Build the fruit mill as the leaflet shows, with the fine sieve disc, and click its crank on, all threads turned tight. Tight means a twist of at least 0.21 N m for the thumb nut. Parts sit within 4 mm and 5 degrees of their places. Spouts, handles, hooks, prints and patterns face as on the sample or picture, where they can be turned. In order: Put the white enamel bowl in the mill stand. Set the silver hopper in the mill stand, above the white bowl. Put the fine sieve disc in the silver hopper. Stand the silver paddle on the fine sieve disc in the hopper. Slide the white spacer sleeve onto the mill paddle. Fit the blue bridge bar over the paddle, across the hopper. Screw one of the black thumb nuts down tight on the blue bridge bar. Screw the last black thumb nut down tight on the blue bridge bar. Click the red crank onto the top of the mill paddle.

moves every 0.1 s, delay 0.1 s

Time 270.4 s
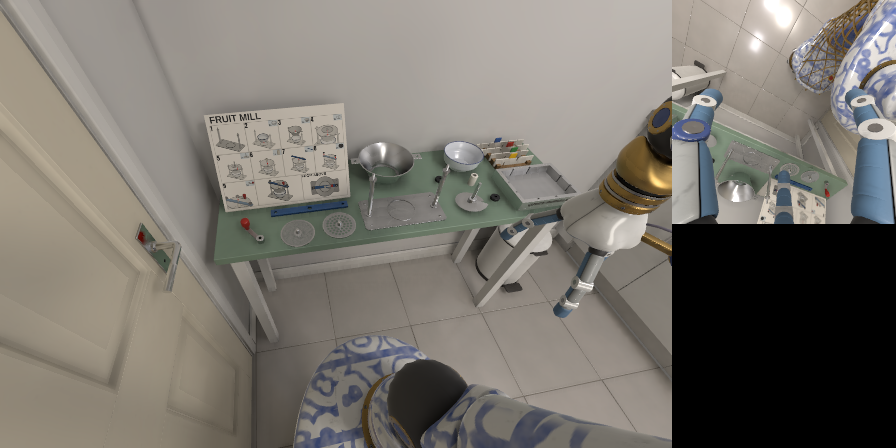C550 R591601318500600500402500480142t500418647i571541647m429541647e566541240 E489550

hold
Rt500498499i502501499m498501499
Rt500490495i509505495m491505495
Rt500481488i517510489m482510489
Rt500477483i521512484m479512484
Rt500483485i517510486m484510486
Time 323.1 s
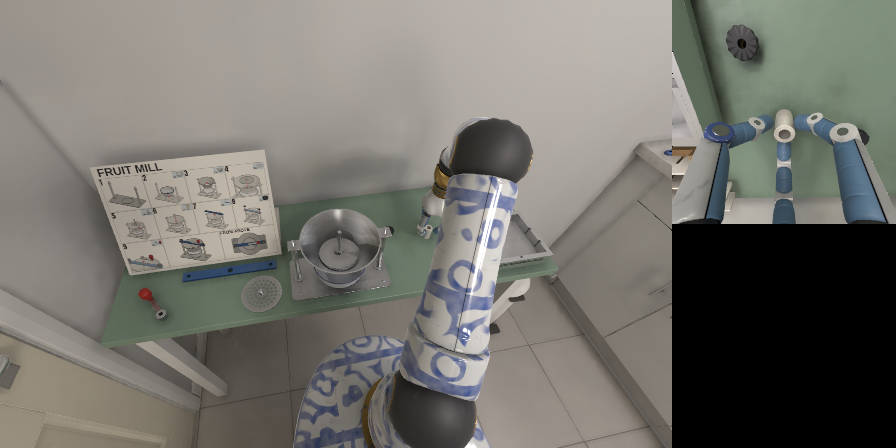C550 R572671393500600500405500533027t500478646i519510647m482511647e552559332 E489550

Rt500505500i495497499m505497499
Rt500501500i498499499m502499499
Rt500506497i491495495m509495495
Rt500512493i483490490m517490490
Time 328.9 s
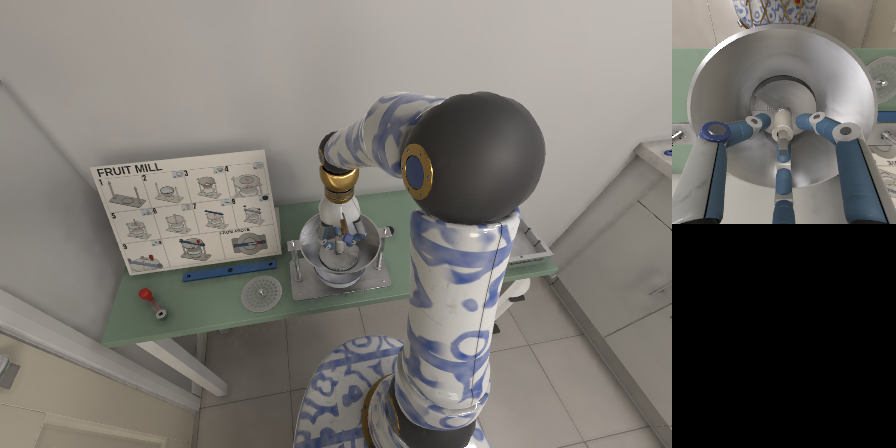C550 R504642360501600500406501533035t500474646i521512647m478512647e527534298 E489550

hold
R500491500
R499480501t500497500i503502500m498502500
R494470502500503500500t500494500i506503500m495503500
R485466505500506500500m495503500
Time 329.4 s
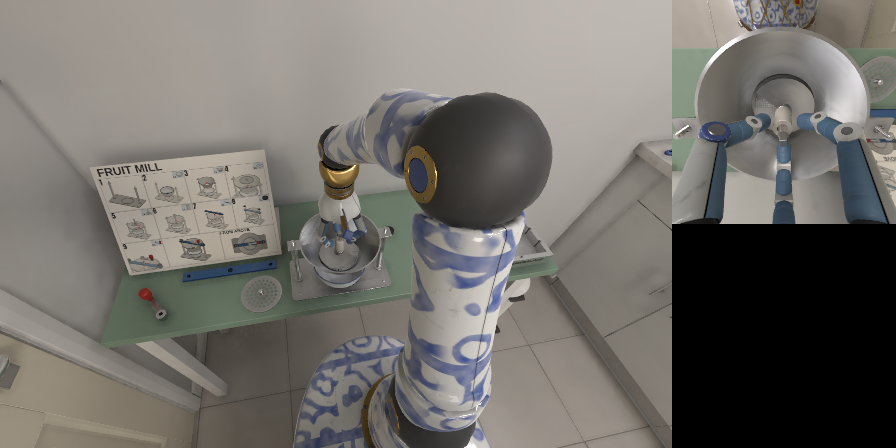C550 R504638361501600500406501533037t500474646i523513647m477513647e528533296 E489550

R470474509500509500500
R457486511500513500500
R448501510500517500500
R445511508500519500500
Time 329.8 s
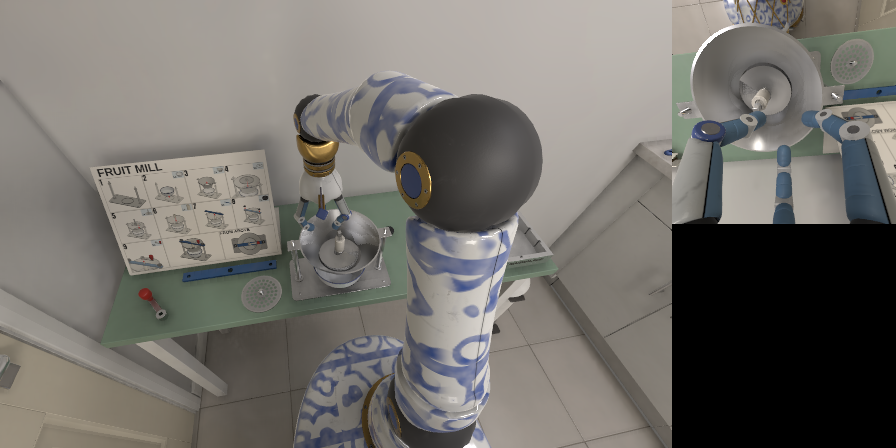C550 R492627364501600500411501546048t500468646i528516647m473516647e525534297 E489550

R446518506500521501500
R447522504501523501500
R448525502501523501500e466518517
R449527500500523501500
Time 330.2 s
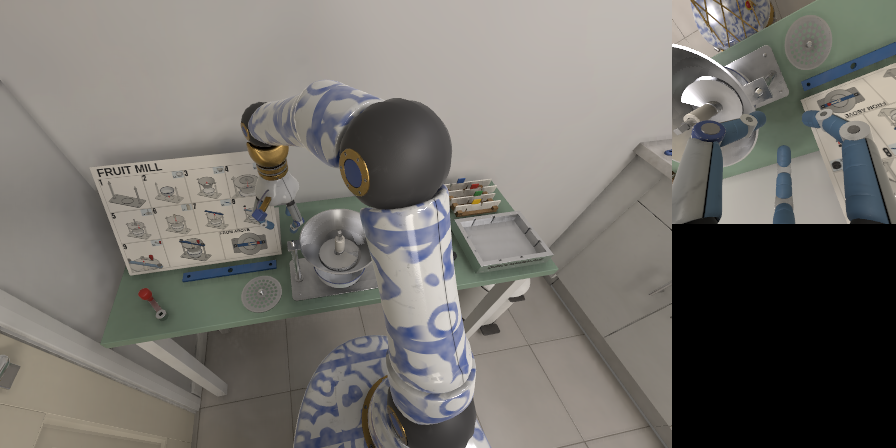C550 R469634367501600500430501571048t500468646i528516647m472516647e513540307 E489550

R450529498500523501500
R451531497501522501500
R452533495501520500500
R455536493501518500500
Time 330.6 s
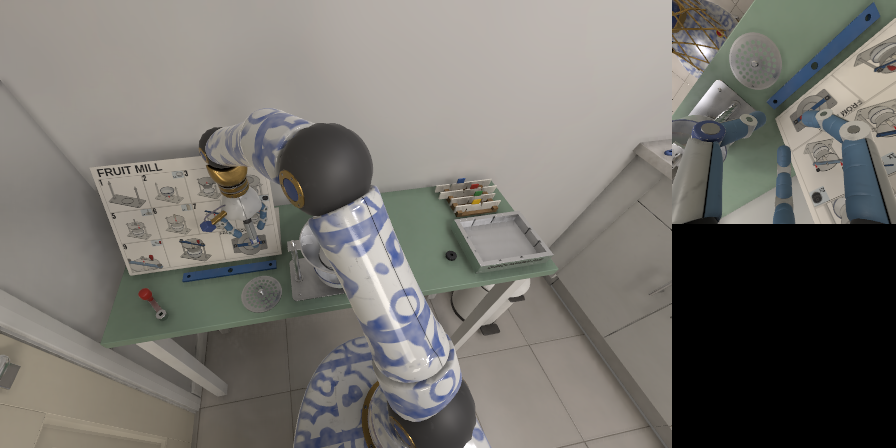C550 R447646366501600500458501591048t500468646i528516647m472516647e498550313 E489550

R462539492501515501500
R469540492501512501500
R481534495
R492526498500502501500
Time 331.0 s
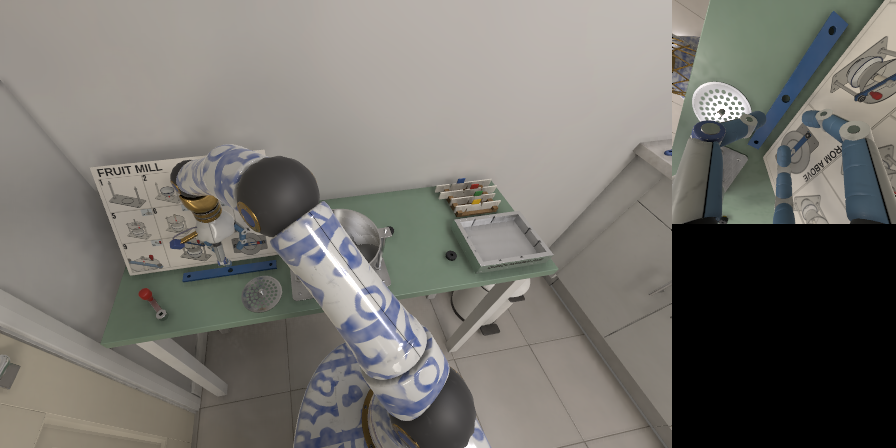C550 R430662363501600500480500598048t500468646i528516647m472516647e484563316 E489550

R498514499
hold
hold
hold
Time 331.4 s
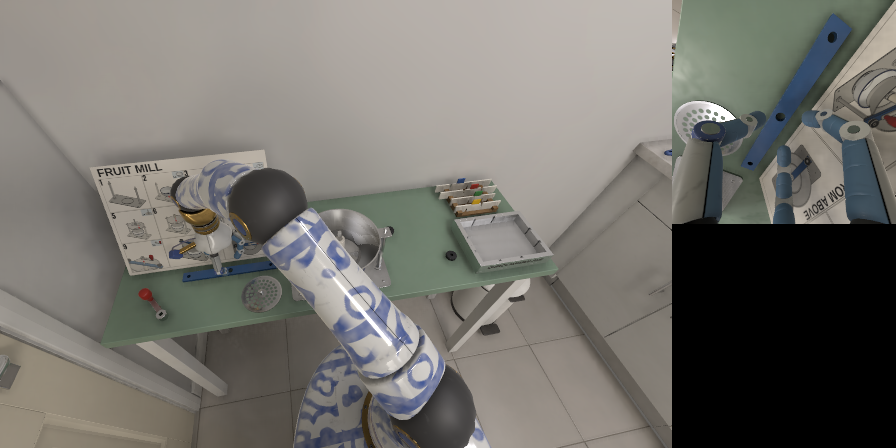C550 R428670362501600500481500598048t500468646i528516647m472516647e481567317 E489550

R501500500
hold
R501505501
R501515504
R501520504
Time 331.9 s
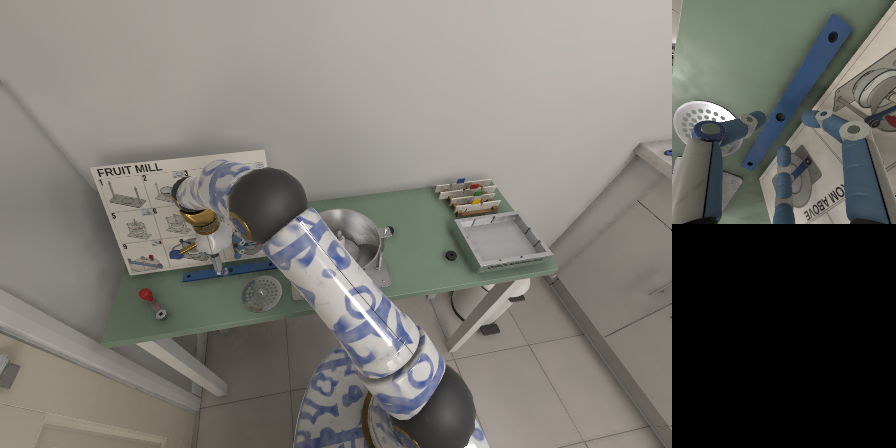C550 R428670363500600500481500598048t500468646i528516647m472516647e481567317 E489550

R500519502
R500512500
R500505500
R501502500
